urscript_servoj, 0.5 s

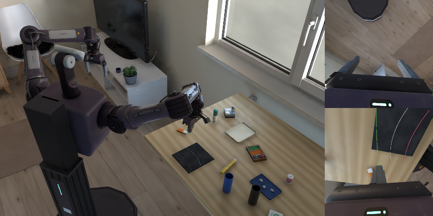R joints 0 119 -17 111 -58 28 41, 381 -452 855, 4 13 -99, -95 30 0, 0. L joints 145 28 -130 99 -75 45 150, 481 175 1015, 0 0 -100, 0 100 0, 110. Torso joints 599. Base. Camera -783 -814 1976, 71 32 -62, 40 -92 -1
servoj([-0.0025, 2.0844, -0.2904, 1.9330, -1.0104, 0.4837, 0.7222]) # right
rq_move(255) # right
servoj([2.5368, 0.4914, -2.2696, 1.7293, -1.3101, 0.7824, 2.6112]) # left
rq_move(0) # left
set_torso([0.599])
set_base([0.000, 0.000, 0.0000])

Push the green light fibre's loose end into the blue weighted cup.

servoj([0.3503, 2.1714, -0.5703, 1.7989, -1.0529, 0.9086, 0.4874]) # right
rq_move(254) # right
servoj([2.5359, 0.4902, -2.2706, 1.7272, -1.3098, 0.7823, 2.6098]) # left
set_base([0.000, 0.000, -0.0001])
